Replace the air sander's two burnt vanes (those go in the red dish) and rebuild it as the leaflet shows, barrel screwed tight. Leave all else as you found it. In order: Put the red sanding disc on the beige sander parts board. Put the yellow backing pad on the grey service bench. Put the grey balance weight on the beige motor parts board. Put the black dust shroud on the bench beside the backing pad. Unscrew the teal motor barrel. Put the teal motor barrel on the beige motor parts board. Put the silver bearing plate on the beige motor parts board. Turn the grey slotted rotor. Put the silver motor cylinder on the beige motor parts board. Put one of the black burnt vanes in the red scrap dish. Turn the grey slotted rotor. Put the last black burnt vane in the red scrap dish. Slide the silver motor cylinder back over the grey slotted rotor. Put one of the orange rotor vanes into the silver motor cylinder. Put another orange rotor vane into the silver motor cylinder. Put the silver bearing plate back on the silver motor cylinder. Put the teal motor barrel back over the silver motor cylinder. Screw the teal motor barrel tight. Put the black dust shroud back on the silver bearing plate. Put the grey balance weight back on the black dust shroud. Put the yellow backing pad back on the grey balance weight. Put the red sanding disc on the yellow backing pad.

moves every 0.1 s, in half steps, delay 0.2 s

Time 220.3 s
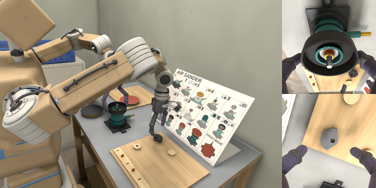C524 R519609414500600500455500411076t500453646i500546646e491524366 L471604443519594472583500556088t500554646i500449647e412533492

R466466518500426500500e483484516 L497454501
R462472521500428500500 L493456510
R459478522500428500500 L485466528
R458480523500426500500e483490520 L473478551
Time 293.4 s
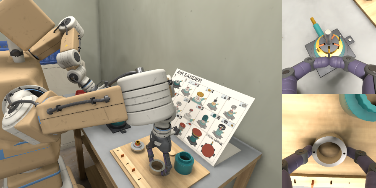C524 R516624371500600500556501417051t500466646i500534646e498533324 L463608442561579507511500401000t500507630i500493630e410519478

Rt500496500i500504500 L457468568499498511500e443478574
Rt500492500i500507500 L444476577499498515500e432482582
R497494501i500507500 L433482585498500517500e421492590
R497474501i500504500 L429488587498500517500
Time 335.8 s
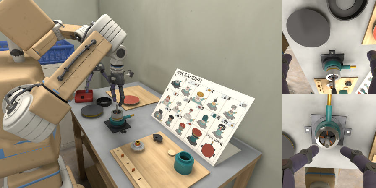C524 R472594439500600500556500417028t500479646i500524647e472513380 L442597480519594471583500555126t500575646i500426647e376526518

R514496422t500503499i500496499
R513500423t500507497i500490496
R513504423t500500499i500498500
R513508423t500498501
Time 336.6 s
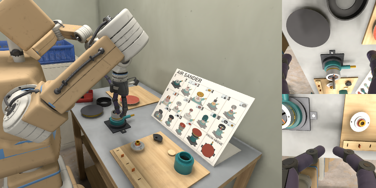C524 R479595407500600501556501417014t500484646i500514647e487512351 L443596480519594472583500555126t500575646i500426647e376526518

R512530434
R510538438
R508546441
R507554452
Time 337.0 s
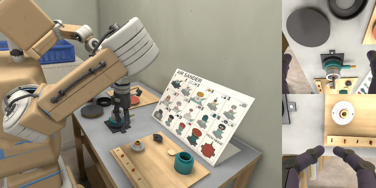C524 R482601393500600501556501417014t500484646i500515647e491517339 L443596480519594472583500555126t500575646i500426647e376526518

R505558464500502500500
R503564477
R499558488
R498542495
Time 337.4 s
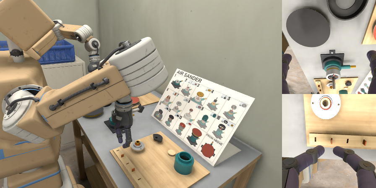C524 R484614383499600500556501417014t500484646i500515647e496526334 L443596480519594472583500556126t500575646i500426647e376526518

R496522498
R497506501
hold
R498498499
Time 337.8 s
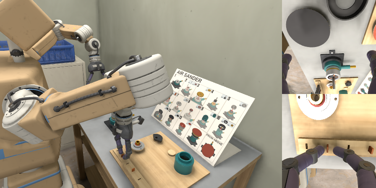C524 R484622383499600500556501417014t500484646i500515647e499530335 L443596480519594472583500556126t500575646i500426647e376526518

hold
hold
R496498503
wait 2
Rt500506500i500495500
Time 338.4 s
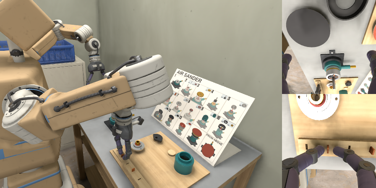C524 R484622383499600500555501417014t500484646i500515647e499530336 L443596480519594472583500556126t500575646i500426647e376526518

hold
Rt500506500i500495500
Rt500506500i500494500
Rt500506500i500495500
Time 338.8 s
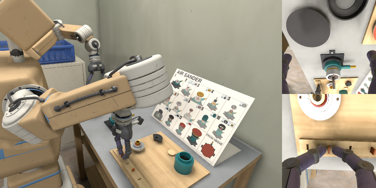C524 R484622383499600500555501417005t500489646i500511647e499530336 L443596480519594472583500556126t500575646i500426647e376526518

Rt500503499i500497499
Rt500504498i500494497
Rt500505496i500491495
R498494499t500505497
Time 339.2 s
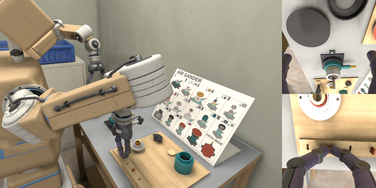C524 R484622383499600500555501417000t500492647i500509647e499530336 L443596480519594472583500556126t500575646i500426647e376526518

R498484499t500506497i500491496
R497466501500506500500e488476498
R497444505500516500500
R494426520500528500500
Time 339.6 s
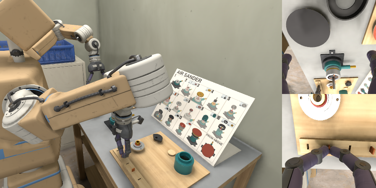C524 R484620383499600500555501417000t500493646i500508646e497528335 L443596480519594472583500556126t500575646i500426647e376526518

R492418541498540499500
R490418562498550499500
R485432580499550502500
R483446593499550502500e465460583
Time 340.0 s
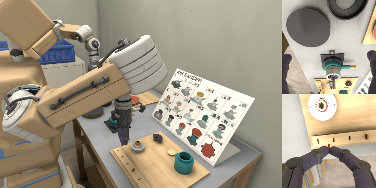C524 R483603391500600500529500404000t500493646i500508646e492518339 L443596480519594472583500555126t500575646i500426647e376526518

R483458597500550500500e457464590
R483468602501552498500e459478596
R481476605501552498500
R483484606503550499500
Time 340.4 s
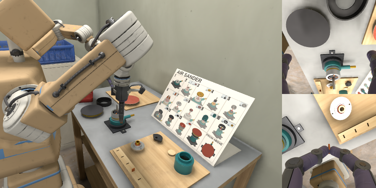C524 R480594409500600499496499400000t500493646i500508646e483511358 L443597480519594472583500556126t500575646i500426647e376526518

R483492602502548501500e452512597
R485500589502544501500e449512584
R488506570503536499500
R494518542504522497500
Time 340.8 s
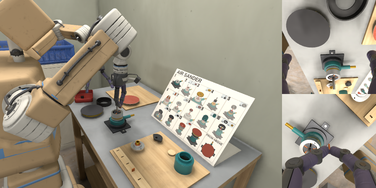C524 R476591432499600499460499409000t500493646i500508646e473512379 L443597480519594472583500556126t500575646i500426647e376526518

R498538517
R499544502
R500540496500500500500
R498528495
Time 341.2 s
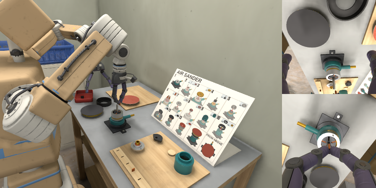C524 R474597441500600500447500415000t500493646i500508646e472517385 L443597480519594472583500556126t500575646i500426647e376526518

hold
R499500497
hold
hold
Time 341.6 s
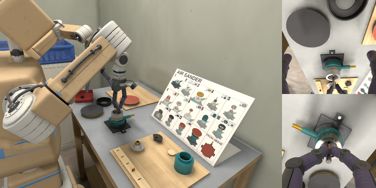C524 R474602440500600500447500415000t500493646i500508646e474519385 L443596480519594472583500556126t500575646i500426647e376526518

R499506497
R499512497
R500512496
R500508496
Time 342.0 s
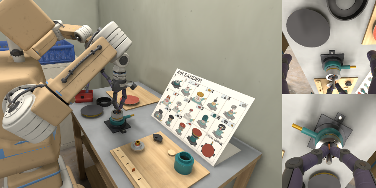C524 R474604441500600500447500415000t500493646i500508646e474520386 L443597480519594472583500556126t500575646i500426647e376526518

R499506497
R499506497
hold
hold
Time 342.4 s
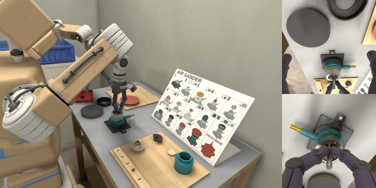C524 R475606441500600500447500415000t500493646i500508646e475521386 L443597480519594472583500555126t500575646i500426647e376526518

hold
R499502497
R499506497t500505499i500494498
Rt500502499i500498499
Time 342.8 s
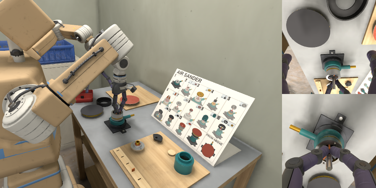C524 R475607441500600500447500415000t500493646i500508646e475521386 L443596480519594472583500556126t500575646i500426647e376526518

Rt500499500i500501500
Rt500496500i500503500
hold
hold
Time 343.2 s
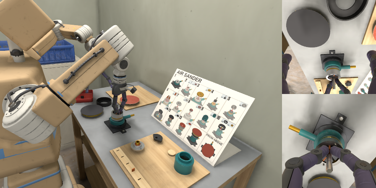C524 R475607441500600500447500415002t500491646i500510647e475522386 L443597480519594472583500556126t500575646i500426647e376526518

Rt500498500
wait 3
R500496496
R500484496
R499470497
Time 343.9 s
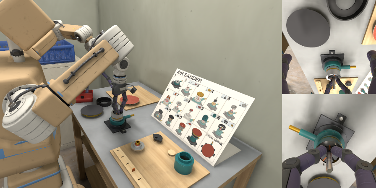C524 R475607441500600500447500415007t500488646i500511647e475522386 L443597480519594472583500556126t500575646i500426647e376526518

R497452496i500501500
R498442495500502500500t500497500i500504500
R503446481500512500500
R510460464500526500500
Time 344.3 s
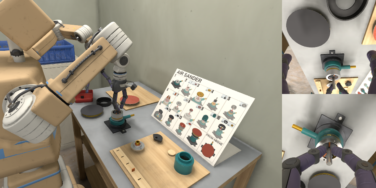C524 R475600440500600500447500415007t500488646i500512647e473517385 L443597480519594472583500555126t500575646i500426647e376526518

R517474437500544500500e523476444
R521482412500558500500e536478422
R523490399499564502500e540484415
R524496398499566502500e537490413
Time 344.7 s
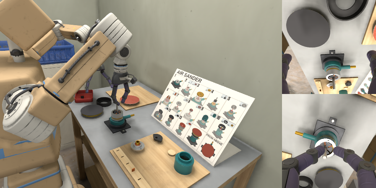C524 R478592431500600500428500431014t500485646i500515647e478512372 L443597480519594471583500555126t500575646i500426647e376526518

R525502396497568501500e536500410
R526508399497566501500e532508413
R526512399497566501500e519506413
R525516400497566501500e514508413
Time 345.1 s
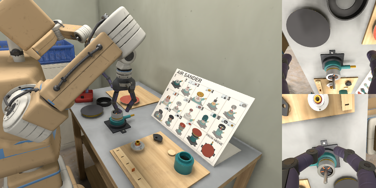C524 R483592409500600501404500473014t500485646i500515647e486511352 L443597480519594471583500555126t500575646i500426647e376526518

R523520401497566501500e516520414
R522526406498564499500e516530418
R522536406498566499500e515538420
R521542412497566501500e513542428
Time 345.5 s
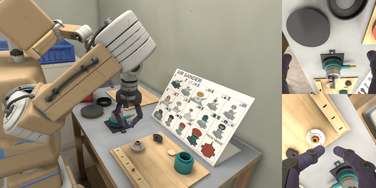C524 R489597388500600501402500522014t500485646i500515647e489515331 L443597480519594472583500555126t500575646i500426647e376526518

R519556422499566502500e515550438
R515568433498564499500e515554449
R509570457498554499500e517548475
R503566477498542499500
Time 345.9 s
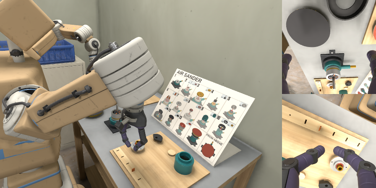C524 R494610369499600501429499570014t500485646i500515647e492526317 L443596480519594472583500555126t500575646i500426647e376526518

R500550491498524499500
R498530499501508498500
R497512501
hold
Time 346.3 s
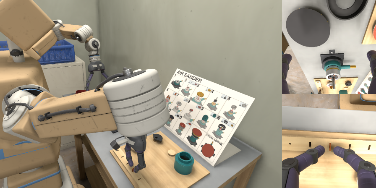C524 R495622366499600500445500583014t500485646i500515647e495533316 L443596480519594472583500556126t500575646i500426647e376526518

hold
hold
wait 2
R496496503
hold
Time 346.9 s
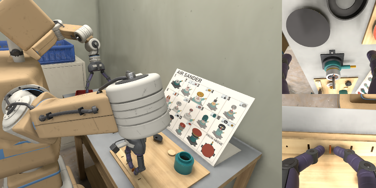C524 R495622366500600500444499583014t500485646i500515647e495533316 L443596480519594472583500556126t500575646i500426647e376526518

hold
R497498501
hold
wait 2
R496498498t500506500i500495500
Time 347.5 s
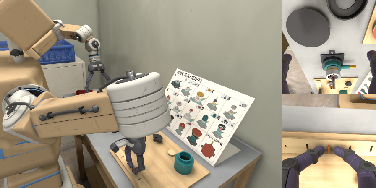C524 R495622366500600500444499583014t500485646i500515647e495533316 L443596480519594472583500556126t500575646i500426647e376526518

hold
Rt500506500i500495500
Rt500506500i500494500
R497498501t500505500i500495500
Rt500502500i500494500
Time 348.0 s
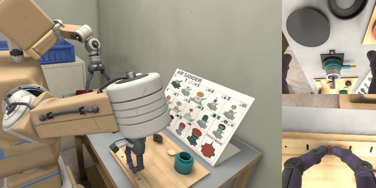C524 R495622366500600501444499583002t500492646i500510647e495533316 L443596480519594472583500556126t500575646i500426647e376526518

Rt500503498i500495497
Rt500506496i500491495
R498496499
R498486499t500508497
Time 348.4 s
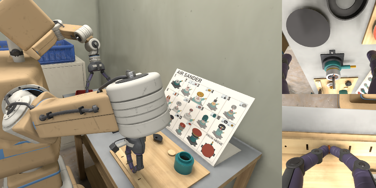C524 R495622366500600500444499583000t500492646i500508647e495533316 L443596480519594472583500556126t500575646i500426647e376526518

R497468501500502500500t500507498i500491497
R495448504500506500500
R492434519498510499500
R485424542498512499500
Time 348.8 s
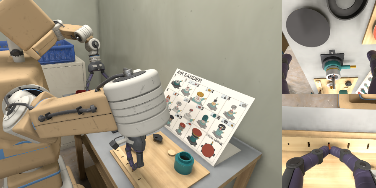C524 R495616367500600501446499584000t500494646i500509647e494530315 L443596480519594472583500555126t500575646i500426647e376526518

R475424564499516502500
R469436581499518502500e482436574
R467450589500518500500e478440585
R466458595500518500500e482456590
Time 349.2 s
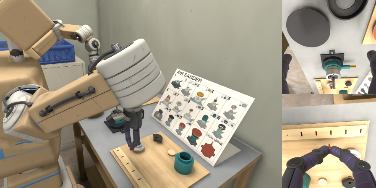C524 R490601379500600500456500590000t500494646i500509647e490518326 L443597480519594472583500556126t500575646i500426647e376526518

R465466597502516501500e485472594
R464472599502516501500e484482595
R463478600502518501500e479488595
R463482600502518501500e474494597
